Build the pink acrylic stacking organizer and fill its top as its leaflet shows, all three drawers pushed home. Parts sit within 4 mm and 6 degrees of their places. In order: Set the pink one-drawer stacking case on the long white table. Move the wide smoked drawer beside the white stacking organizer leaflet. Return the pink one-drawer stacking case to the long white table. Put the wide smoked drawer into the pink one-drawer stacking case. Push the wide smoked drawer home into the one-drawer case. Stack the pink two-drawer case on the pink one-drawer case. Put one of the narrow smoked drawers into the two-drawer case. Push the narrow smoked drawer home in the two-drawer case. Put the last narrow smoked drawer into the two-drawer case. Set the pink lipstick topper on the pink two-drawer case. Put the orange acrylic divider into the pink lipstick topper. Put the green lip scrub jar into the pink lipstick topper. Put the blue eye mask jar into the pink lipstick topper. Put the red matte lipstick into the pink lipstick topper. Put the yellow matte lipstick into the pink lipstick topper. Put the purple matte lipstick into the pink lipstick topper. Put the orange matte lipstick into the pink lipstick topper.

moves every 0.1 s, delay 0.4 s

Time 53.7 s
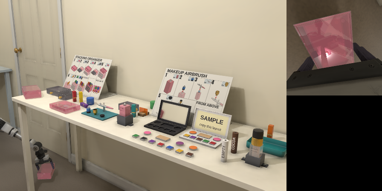C516 R294822801525597503596474509108e206713796

R493451504
R489448506
R486449507
R484450508e473477515
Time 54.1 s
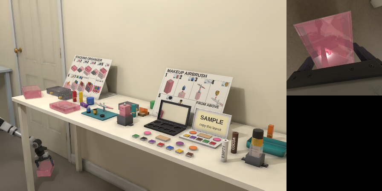C516 R293811801525597503596475510108e200709800

R483450508e473478512
R482450508500500500500
R482450509
R482451508
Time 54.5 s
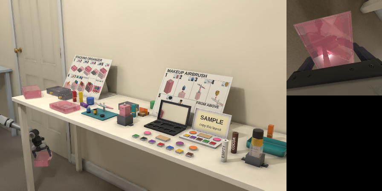C516 R287789804525597503596475510108e189698808

R482451508
R482451509500501500500e476475505
R482450509
R482450508
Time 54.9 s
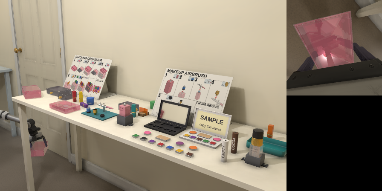C516 R279768807525597503596475510108e178687813

R482451509
R481451509
R482451509501500500500e478476498
R482451509e480476497
